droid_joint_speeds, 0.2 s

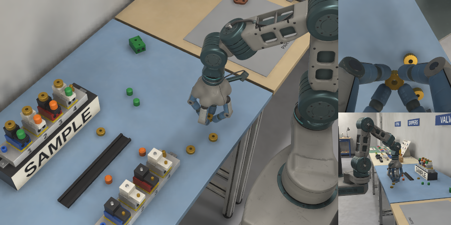R joints 65 -88 2 129 1 49 -78, 392 -43 78, 0 -1 -100, -17 98 -1, 21, tips 0 -20 156, 20 0 156, 0 20 156, -20 0 156. Torso joints 576. Base. Camera -19 742 1149, 37 -52 -77, -82 -57 0

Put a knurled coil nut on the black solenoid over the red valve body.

[-0.51, -0.09, 0.09, -0.30, -0.04, 0.22, -1.16, 0.96, 0.000, 0.000, 0.000, 0.000, 0.000, 0.000, 0.000, 0.000, 0.000, 0.000, 0.000, 0.000, 0.000, 0.000, 0.000, 0.00]
